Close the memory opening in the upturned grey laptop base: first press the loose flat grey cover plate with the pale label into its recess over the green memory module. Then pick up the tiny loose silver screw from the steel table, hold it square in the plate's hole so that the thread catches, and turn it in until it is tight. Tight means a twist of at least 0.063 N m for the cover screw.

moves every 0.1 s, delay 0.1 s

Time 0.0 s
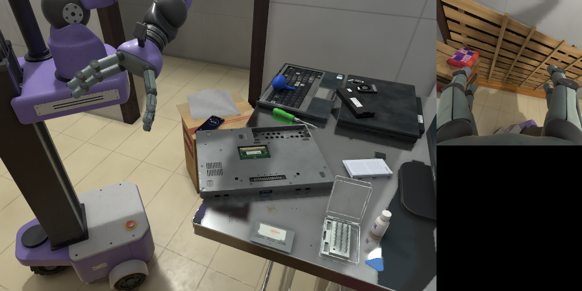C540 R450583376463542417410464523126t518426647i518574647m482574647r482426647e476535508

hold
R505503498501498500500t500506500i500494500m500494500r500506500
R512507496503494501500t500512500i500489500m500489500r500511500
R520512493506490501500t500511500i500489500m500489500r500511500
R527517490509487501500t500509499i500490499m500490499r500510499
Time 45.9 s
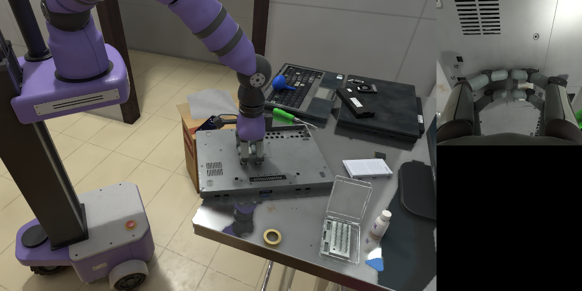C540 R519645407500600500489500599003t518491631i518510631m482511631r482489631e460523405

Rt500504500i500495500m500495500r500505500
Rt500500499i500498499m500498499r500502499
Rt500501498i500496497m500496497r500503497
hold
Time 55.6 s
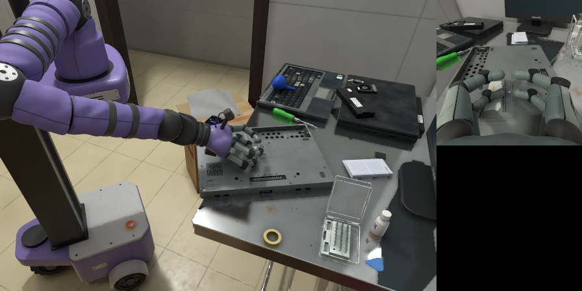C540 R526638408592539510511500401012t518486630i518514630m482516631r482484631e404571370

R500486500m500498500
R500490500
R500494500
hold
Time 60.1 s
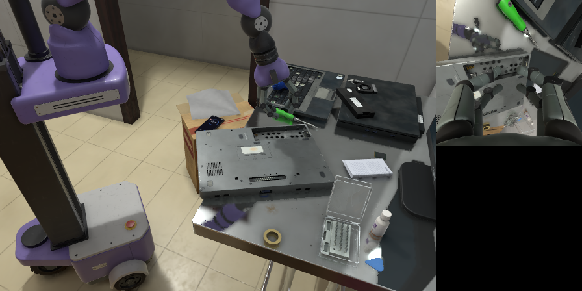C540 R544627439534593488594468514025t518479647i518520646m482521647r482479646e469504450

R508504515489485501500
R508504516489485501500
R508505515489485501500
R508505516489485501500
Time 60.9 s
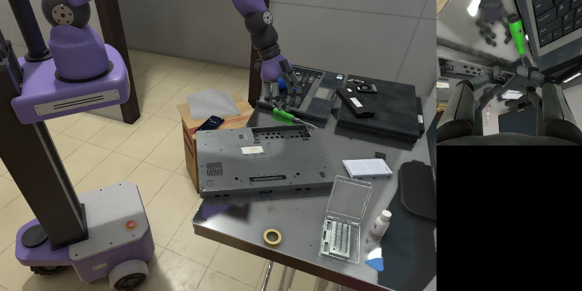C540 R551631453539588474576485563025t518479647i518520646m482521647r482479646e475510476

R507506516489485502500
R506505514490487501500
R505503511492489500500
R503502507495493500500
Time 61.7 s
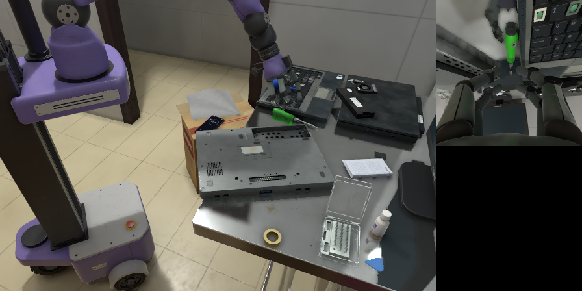C540 R554634460545584469557500582025t518479647i518520646m482521647r482479646e475517491

R496512496500501501500
R497514497
R499512498
R499510500
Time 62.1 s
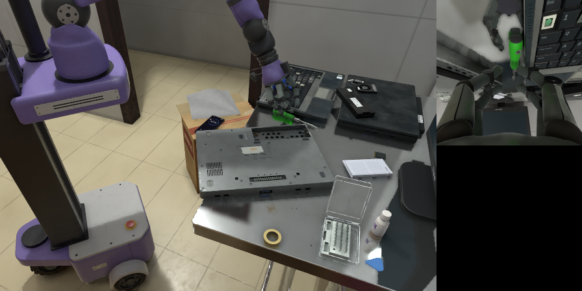C540 R553639459544584468558500581025t518479647i518520646m482521647r482479646e476520493

R499506499
R498504498
R497502497
R496502495
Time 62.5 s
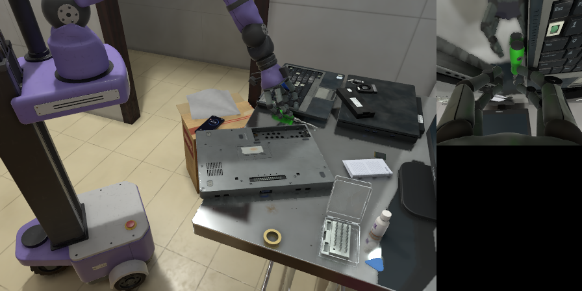C540 R553642459544584468558500581025t518479647i518521646m482521647r482479646e477523494

R496503494
R496503494
R496503495
R495504495
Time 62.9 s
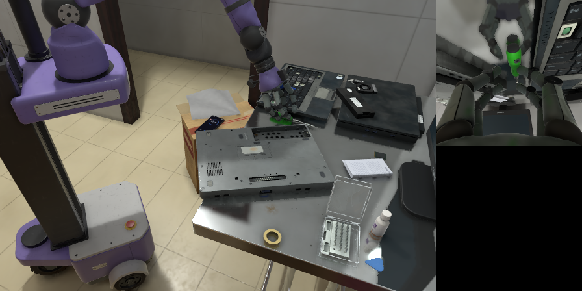C540 R551643456544584468558500581026t518479647i518521646m482521647r482479646e477524496

R494505497
R492505500
R491504504i500499501
R491501508
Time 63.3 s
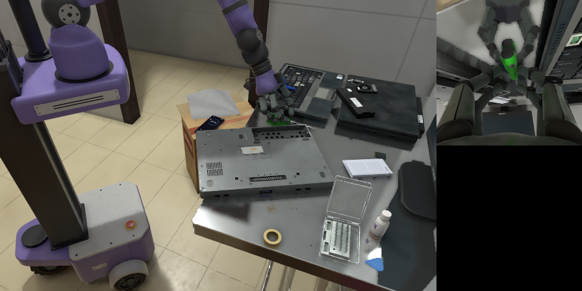C540 R548644455544584468558500581026t518479647i518521646m482521647r482479646e477525498

R490500509
R493500506
hold
R500500500
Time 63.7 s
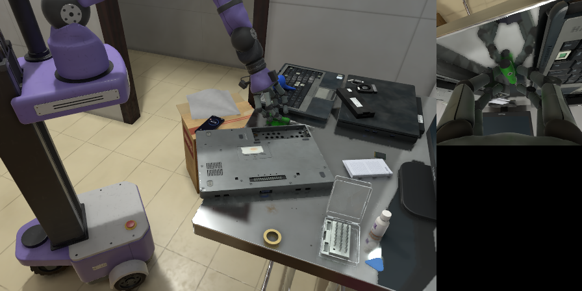C540 R545645459544584468558500581025t518479647i518521647m482521647r482479646e474525503

hold
hold
R499500500500495499500
R499500501500489499500e496508515
R498500501500487500500
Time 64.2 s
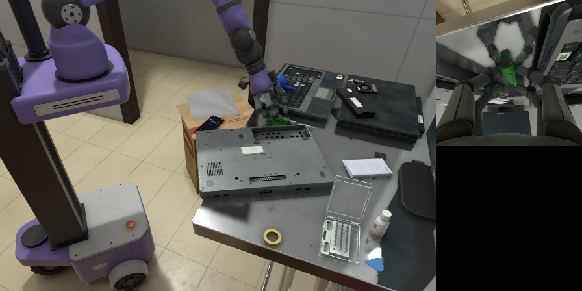C540 R545645459546584471554500584025t518479647i518521647m482521647r482479646e474526505

R499500500500488500500e497510513
R499500500500493500500
hold
R500499499
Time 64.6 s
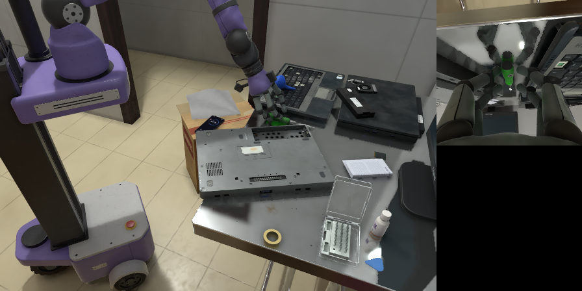C540 R544645459550584477542500591025t518479647i518521647m482521647r482479646e472530510

Rt500503500i500496499m500497500r500502500
Rt500505500i500494499m500495500r500504500
Rt500505500i500494500m500495500
Rt500505500i500495500m500495500r500504500
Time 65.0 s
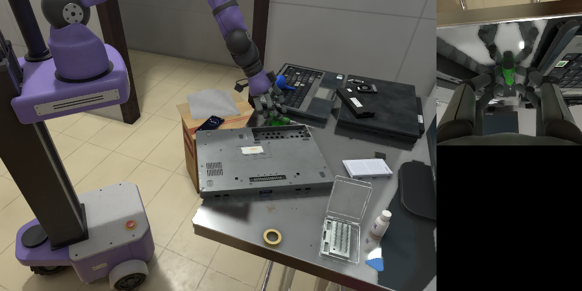C540 R544645459550584477542500591018t518483647i518517646m482518647r482481646e472530510

Rt500499500i500501500m500495500r500504500
Rt500499500m500495500r500504501
Rm500495500r500504500
Rm500495500r500505500
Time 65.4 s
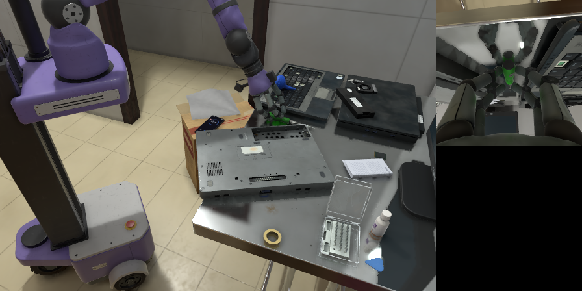C540 R544645459550584477542500591019t518482647i518517647m482512647r482486647e472529510

Rm500495500r500506500
Rm500495500r500505500
Rm500495500r500505500
Rt500503499i500497499m500498499r500502499
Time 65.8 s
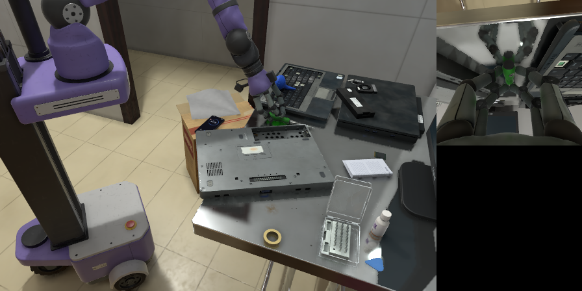C540 R544645459550584477542500591019t518482647i518518647m482507647r482492647e472530510

Rt500504499i500495499m500497498r500503498
Rm500497498r500503498
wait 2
R500494499
R501488499500499500500
R503483498
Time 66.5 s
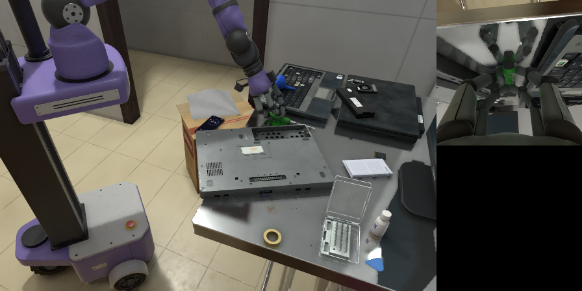C540 R545644459550584477542500591017t518484647i518517647m482506646r482492646e472529509

R505479498
R508476500500504500500
R512474502500507500500
R516474501500509500500
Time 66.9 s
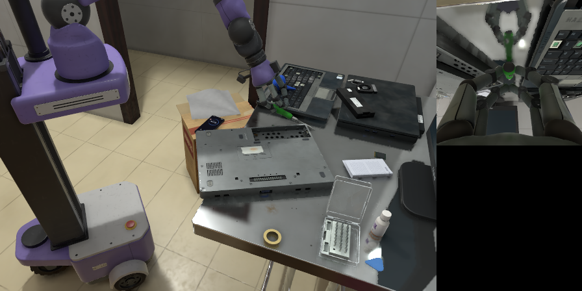C540 R547635459549584476543500590017t518484647i518516647m482506646r482492646e471519502

R519474499500510500500
R520476497500509500500
R519480496500509500500
R516484495501508500500
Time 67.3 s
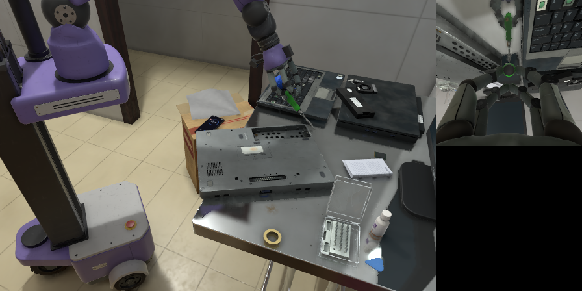C540 R555624458546584470555500583017t518484647i518517647m482506646r482492646e472508481

R513488495501506500500
R508494496
R503499499500501500500
hold
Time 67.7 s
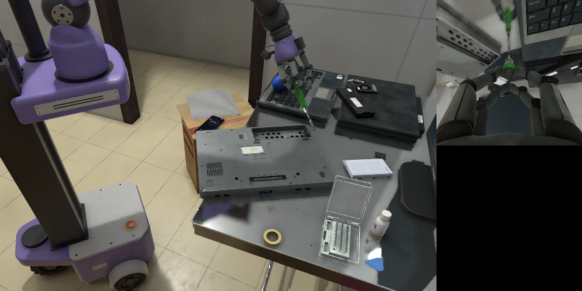C540 R560619456543584466563500578017t518484647i518517647m482506646r482492646e473509475

hold
R501494502499503500500t500505498i500493497m500494497r500506497
R503488504499507500500t500514494i500481491m500482490r500518491
R505481506500511499500t500523489i500468483m500470481r500530482
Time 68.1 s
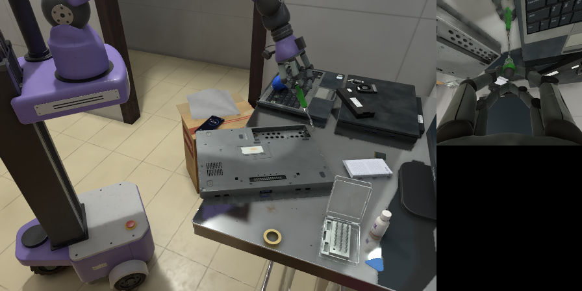C540 R560618456542584465564500577016t518484647i518516647m482506646r482493646e474509475

R504477503501514500500t500527485i500463477m500465475r500535475
R494477492506514500500i500463478
R483480477511512500500
R475484468513510500500r500534476
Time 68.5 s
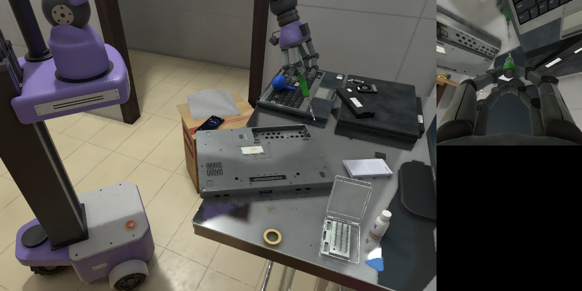C540 R561609456535585461578497563013t518486646i518515646m482504645r482495645e472507474

R472488465514509500500t500525486
R471489464515508500500
R470490463514508500500
R471492464514508501500
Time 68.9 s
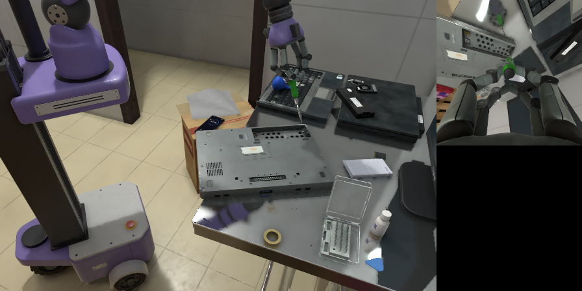C540 R549604442530592474586485550013t518486646i518515646m482504645r482495645e463496458

R473494467513509502500
R476496468510511505500
R479498472508512508500
R482499473507513509500
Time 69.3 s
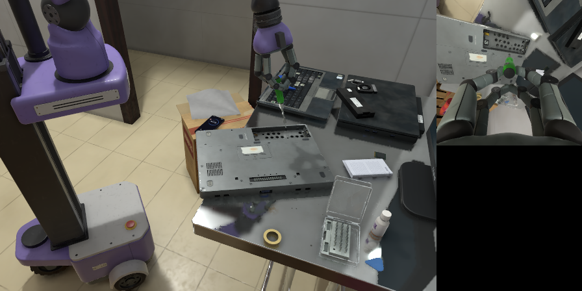C540 R537601427524596487592481533013t518486646i518515646m482504645r482495645e455492443

R482500472506513509500
R481501471506513509500
R481502471507513509500
R484505476506514507500
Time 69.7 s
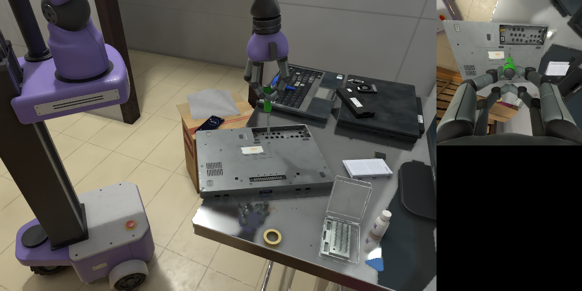C540 R529601415509599494599491513013t518486646i518515646m482504645r482495645e454494436

R489508483504515505500
R495507492502513503500
R498506497500509501500
R500503500499505500500
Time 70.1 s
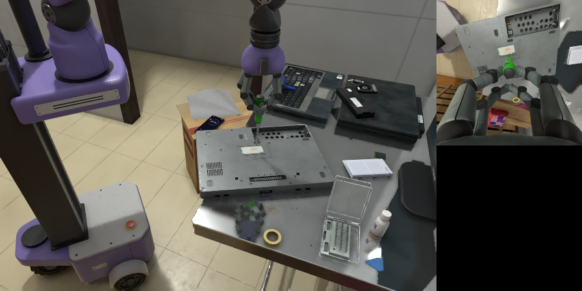C540 R523604408501600500600499492013t518486646i518515646m482504645r482495645e456498431

hold
hold
hold
R501500499500492500500
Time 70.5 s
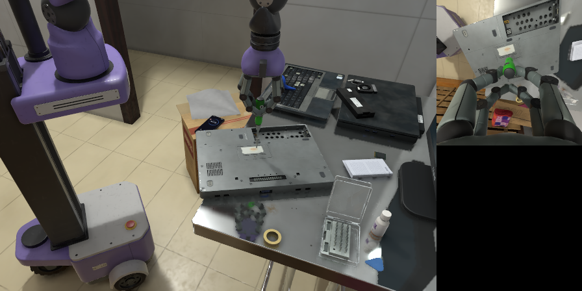C540 R523605408501600499599499487013t518486646i518515646m482504645r482495645e457498432

R502500498501482500500
R503500498501473500500
R504501498500466500500e498506486
R505501499500462500500e499507485
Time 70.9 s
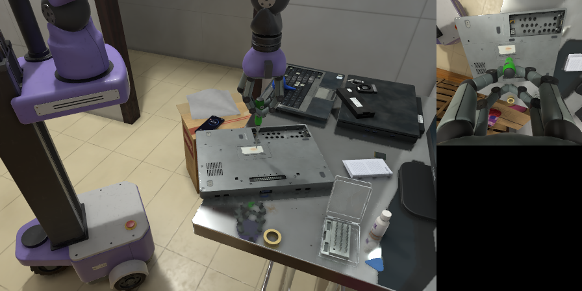C540 R524605407501600500599499512013t518486646i518515646m482504645r482495645e456499429

R505501498500461500500e499506487
R505501500500462500500e499506488
R504501501500462500500
R503501501500461500500
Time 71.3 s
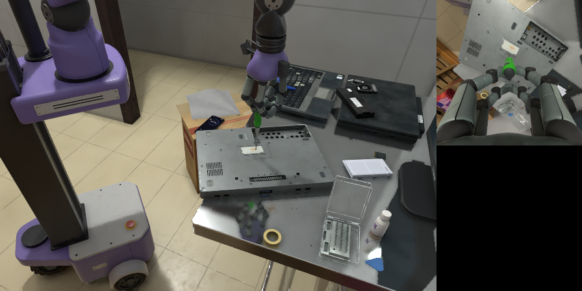C540 R526606407500600500576500565013t518486646i518515646m482504645r482495645e456502423

R502501502500461500500
R502501502500462500500
R502500502500462500500
R500501503500462500500
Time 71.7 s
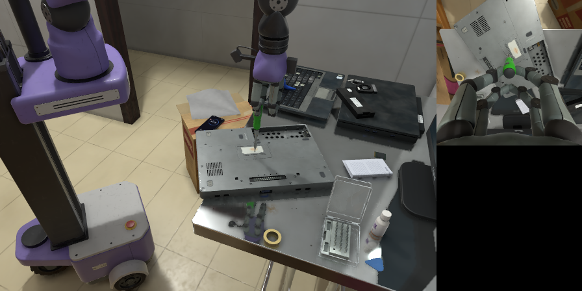C540 R528606407500600500528500596013t518486646i518515646m482504645r482495645e455504419

R500501504500463500500
R499501503500470500500
R499500502500478500500
R499500500500488500500
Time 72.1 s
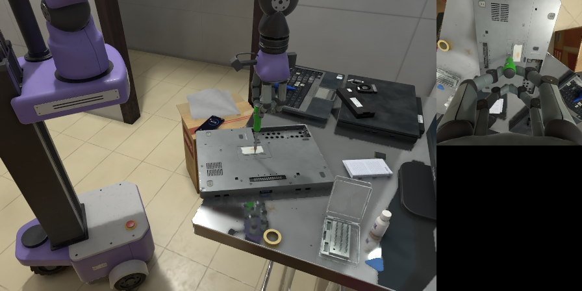C540 R528607409500600500475500597013t518486646i518515646m482504645r482495645e454506415

hold
hold
hold
R500500501
R501500502499501501500
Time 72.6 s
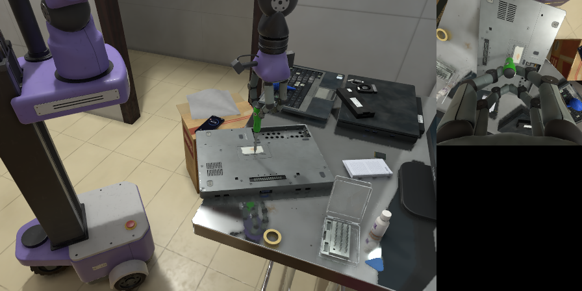C540 R528607409500600500465500594013t518486646i518515646m482504645r482495645e454506414

R501500502
R501502501499500500500
R500503499t500525487i500462477
R500503500
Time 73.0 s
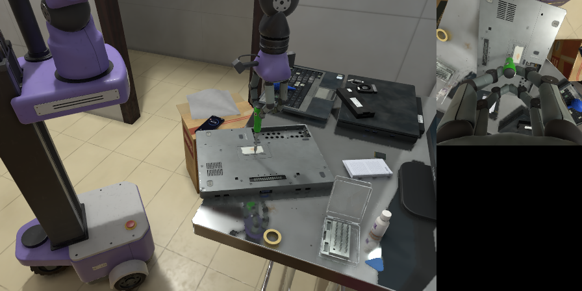C540 R528608409499600499465501594013t518486646i518515646m482504645r482495645e455506415

R500502500
R500502500
R500500500
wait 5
R500500500500502500500
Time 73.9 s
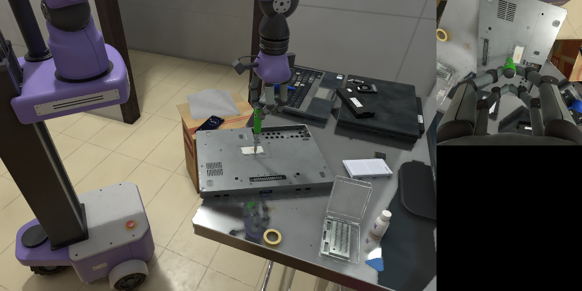C540 R528608409499600499465501594013t518486646i518515646m482504645r482495645e455506415

R500500498500513500500
R500501495500525500500
R500501494500531500500
R500501495500532500500
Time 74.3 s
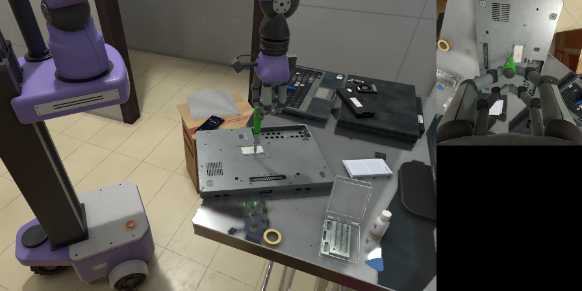C540 R528608408499600499484501599013t518486646i518515646m482504645r482495645e456506416

R499502495500532499500
R497502494500532499500
R496501494500532500500
R497502494500532500500
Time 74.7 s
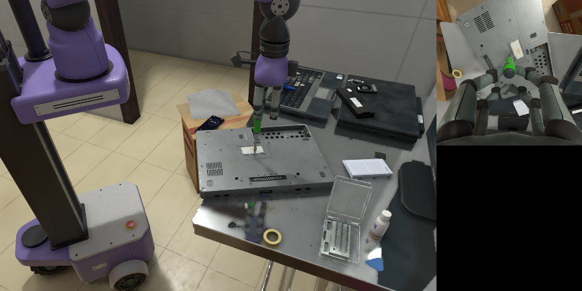C540 R528608406499600499532501595013t518486646i518515646m482504645r482495645e457505419

R498502494500533500500
R498501495500532500500
R497501497500532500500
R496502498500532500500
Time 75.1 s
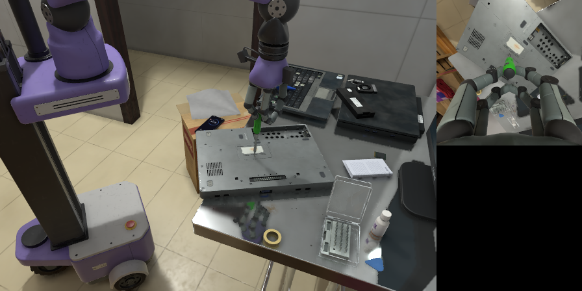C540 R527608403499600500573501568013t518486646i518515646m482504645r482495645e458504422

R496502498500532500500
R495501499500532500500
R494501501500532500500
R493501501500532500500
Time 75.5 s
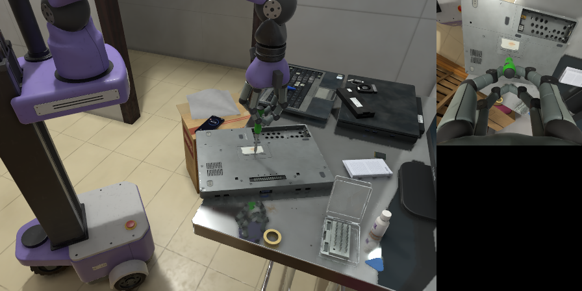C540 R525608402499600501597501526013t518486646i518515646m482504645r482495645e458502426

R493501501500532500500e499495506
R493501501500532500500e499495506
R494501501499532500500e500496508
R494501501499532500500e500496510
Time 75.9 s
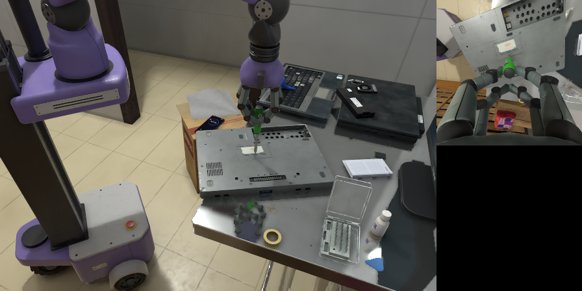C540 R522608403500600501597501477013t518486646i518515646m482504645r482495645e458500429

R494501501500532500500
R495501502500531500500
R497501503500531500500
R498501504500532500500
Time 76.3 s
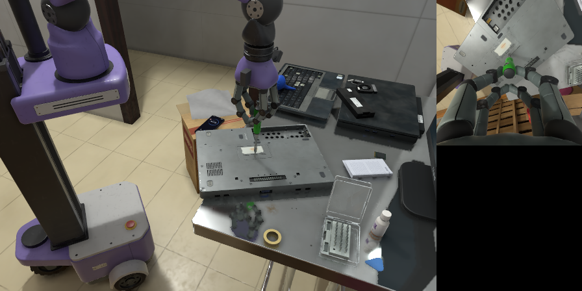C540 R520608403500600501576500435013t518486646i518515646m482504645r482495645e458498433

R498501505500532501500
R498501505500532501500
R499501506500532500500
R499501507500532500500
